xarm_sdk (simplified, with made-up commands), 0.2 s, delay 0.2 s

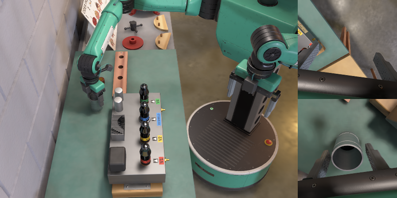R 680 -413 57, 0 0 -100, 2 100 0, 70. L 590 219 422, 0 0 -100, 0 100 0, 110. Base. Camera 1235 416 1094, -51 -46 -73, -67 74 -1
right.set_servo_cartesian([679.6, -412.6, 56.9, 179.8, -0.3, 178.6])
right.set_gripper_position(543)
left.set_servo_cartesian([589.9, 219.4, 422.2, 179.9, -0.1, -180.0])
left.set_gripper_position(850)
base.move(0.0, 0.0, 0.0)

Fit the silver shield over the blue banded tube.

right.set_servo_cartesian([679.5, -412.4, 55.8, 179.7, -0.2, 178.6])
right.set_gripper_position(234)
left.set_servo_cartesian([589.8, 219.4, 422.4, 180.0, -0.1, -180.0])
